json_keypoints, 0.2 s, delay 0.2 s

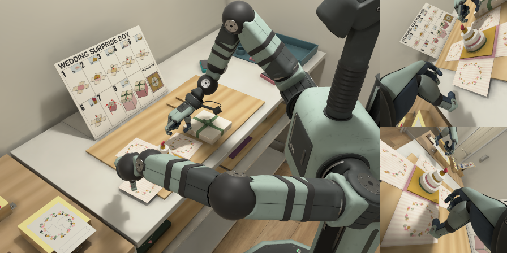R 449 -275 62, 15 6 -99, 88 46 16, 31, tips 13 8 93, 13 67 92, 5 36 63, -8 34 55. L 592 -40 90, 5 -12 -99, -33 93 -13, 31, tips 13 -8 93, 13 -68 92, 5 -36 63, -9 -34 56. Base. Camera 468 718 880, -5 -78 -62, -100 6 1
{"right": {"points": [430.5, -281.9, 180.6, 426.4, -286.3, 58.1, 470.8, -263.2, 66.3], "thumb": [12.9, 8.3, 92.7], "index": [13.2, 66.9, 91.8], "middle": [5.2, 36.3, 62.7], "ring": [-8.3, 33.7, 55.1]}, "left": {"points": [586.2, -25.4, 209.3, 583.4, -16.4, 87.0, 600.6, -64.2, 93.8], "thumb": [13.2, -8.5, 92.8], "index": [13.2, -68.3, 91.9], "middle": [5.0, -36.3, 62.6], "ring": [-8.6, -34.0, 55.8]}, "base": [0.0, 0.0, 0.000]}

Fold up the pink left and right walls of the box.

{"right": {"points": [415.0, -308.3, 135.8, 414.7, -309.9, 13.8, 454.5, -291.1, 21.6], "thumb": [13.0, 14.2, 90.7], "index": [13.1, 63.6, 91.1], "middle": [5.2, 36.3, 62.2], "ring": [-8.3, 33.8, 54.6]}, "left": {"points": [592.6, -23.9, 178.0, 595.8, -30.9, 56.2, 613.8, -71.0, 67.4], "thumb": [13.1, -14.9, 90.2], "index": [13.1, -65.1, 91.1], "middle": [5.0, -36.3, 61.6], "ring": [-8.6, -34.0, 54.8]}}
